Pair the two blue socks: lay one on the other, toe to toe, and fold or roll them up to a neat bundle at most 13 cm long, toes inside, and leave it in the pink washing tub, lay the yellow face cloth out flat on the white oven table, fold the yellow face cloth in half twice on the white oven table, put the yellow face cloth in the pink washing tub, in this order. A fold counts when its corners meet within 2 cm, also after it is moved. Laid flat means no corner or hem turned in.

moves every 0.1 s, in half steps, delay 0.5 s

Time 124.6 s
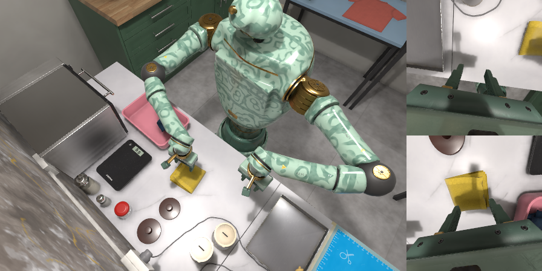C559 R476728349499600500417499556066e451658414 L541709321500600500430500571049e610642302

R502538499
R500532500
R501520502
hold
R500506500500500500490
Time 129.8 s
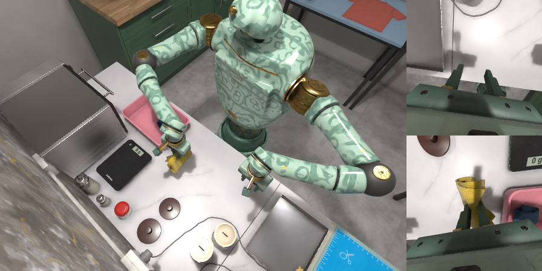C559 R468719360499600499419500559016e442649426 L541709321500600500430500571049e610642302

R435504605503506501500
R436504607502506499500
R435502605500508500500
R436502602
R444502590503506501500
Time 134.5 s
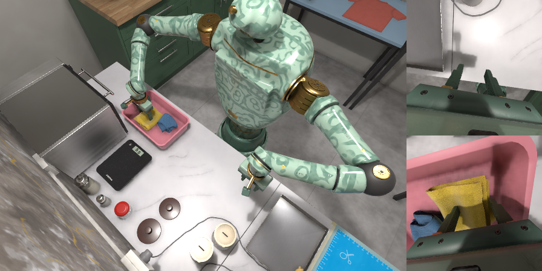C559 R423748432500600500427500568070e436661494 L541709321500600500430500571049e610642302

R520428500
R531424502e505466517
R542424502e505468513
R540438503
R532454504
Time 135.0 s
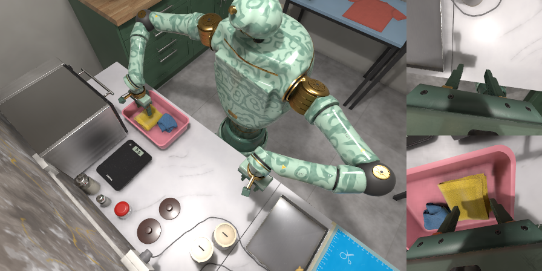C559 R424736431499600499427500568070e436656498 L541709321500600500430500571049e610642302

R517474504
hold
R502500499
R502500499501500502500
hold
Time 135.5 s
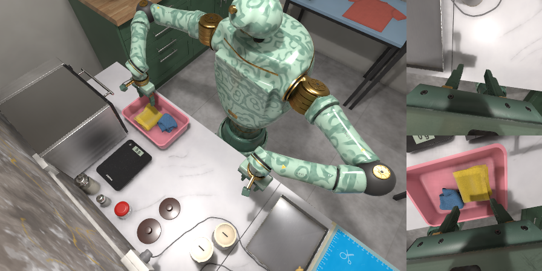C559 R433716431500600499427500568070e438649502 L541709321500600500430500571049e610641302

R500500500500500500500
R497502499500500500487
R484516494496500502500
R469534489493500505476
R456548483490500508500
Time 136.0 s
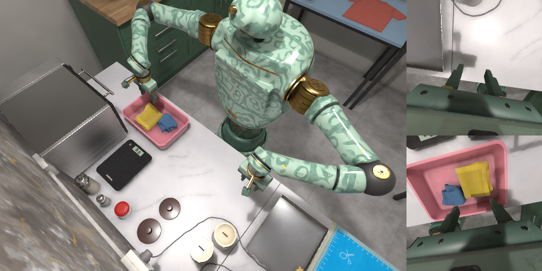C559 R435713431499600500427500568070e438648503 L541709321500600500430500571049e610641302

R448556478489500511480
R445562477488500512500
R448562478488500512495
R459560485490500508500
R474556489
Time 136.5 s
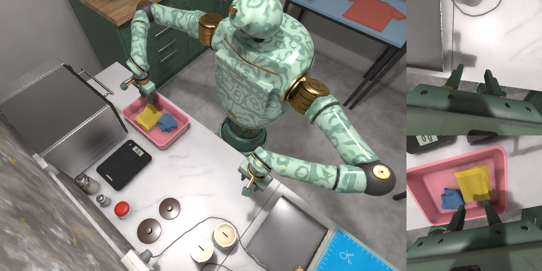C559 R431717430498600498427500568038e438649502 L541709321500600500430500571049e610641302

R486552493
R494548496498500501504
R496538502
R497528503
R497522503
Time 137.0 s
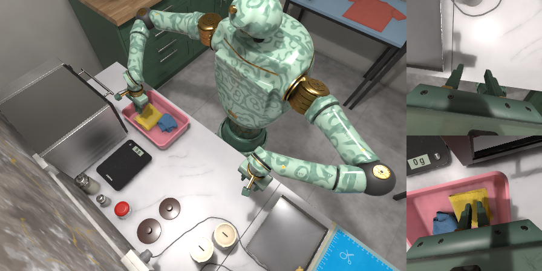C559 R418734425489599489427500568013e436656498 L541709321500600500430500571049e610641302

R499520503
R501514502e498500494
R501508502500500500503
hold
hold
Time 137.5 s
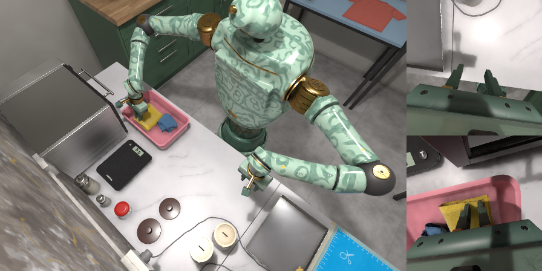C559 R415746424488599488427500569017e436661494 L541709321500600500430500571049e610641302

R501506502
hold
hold
R502484504
R504460505501500502508
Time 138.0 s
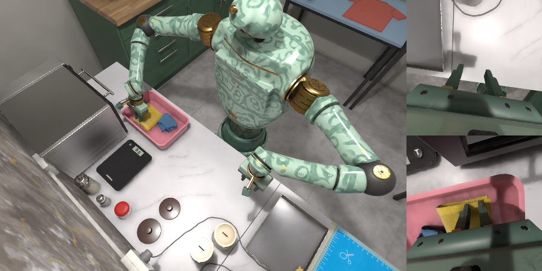C559 R415748425488598487427500568019e435661494 L541709321500600500430500571049e610642302

R514446507502500499500
R525438509505500496517
R538430514508500494500
R551424518511500491516
R559420521511500489500
R559420521511500489510
R549432519511500491500
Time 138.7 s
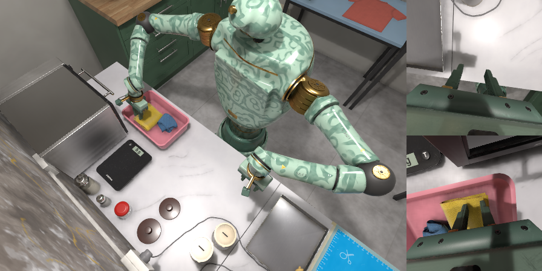C559 R416741425488599488427500568027e436658497 L541709321500600500430500571049e610642302

R538448514510500492500
R523470508
hold
hold
hold
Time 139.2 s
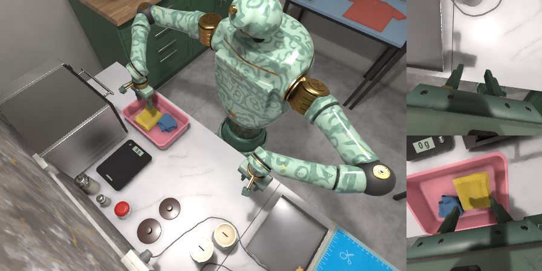C559 R430720430496600496427500568070e438651502 L541709321500600500430500571049e610642302

hold
hold
hold
hold
hold
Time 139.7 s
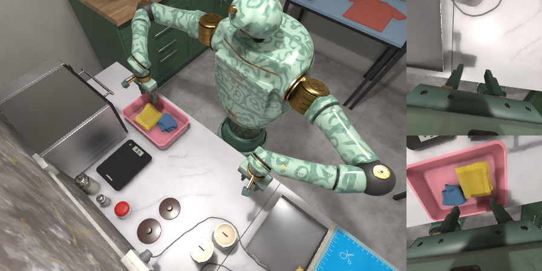C559 R435713432500600500427500568070e438648503 L541709321500600500430500571049e610642302

hold
hold
hold
hold
hold
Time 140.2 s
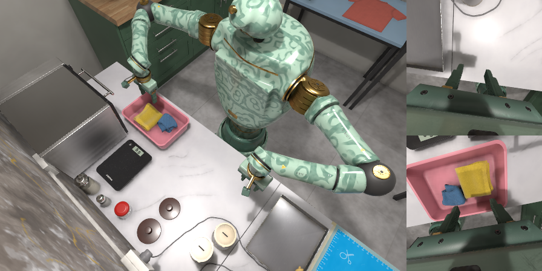C559 R435713431500600500427500568070e438648503 L541709321500600500430500571049e610642302

hold
hold
hold
hold
hold
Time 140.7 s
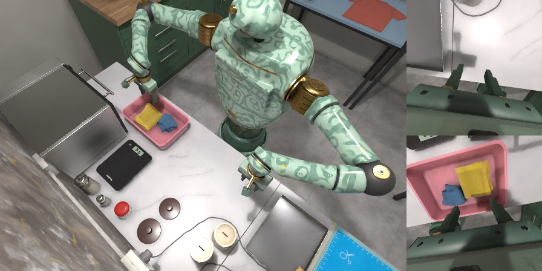C559 R435713431500600500427500568070e438648503 L541709321500600500430500571049e610642302

done
